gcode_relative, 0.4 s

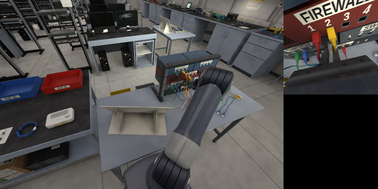R 550 -473 160, 73 -1 -68, 0 -100 1, 13. Base. Head -20 45. Camera 16 124 753, 66 -24 -71, -34 -94 0

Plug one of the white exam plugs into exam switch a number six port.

G91 G1 X7.9 Y-0.3 Z-0.5 A0.0 B0.0 C0.0 S0.3
